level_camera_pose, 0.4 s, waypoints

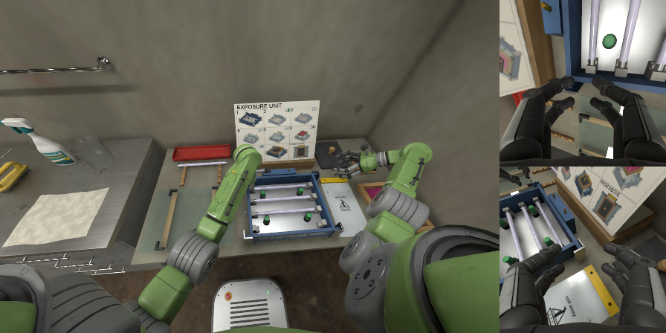R 410 600 489, -69 64 33, 43 0 90, 62, tips 18 -39 146, 18 39 147, -18 39 147, -18 -39 147. L -13 640 434, -2 95 30, 7 30 -95, 25, tips 19 21 147, 18 -20 146, -18 -21 147, -18 20 146. Base. Camera 770, 0 78 63, 100 0 0
R602650372431564533543500590062t500500500i500500500m500500500r500500500 L497660358498595530507530405025t500500500i500500500m500500500r500500500 B500500500

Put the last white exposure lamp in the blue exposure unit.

L462663382497594534507534406025i500501500
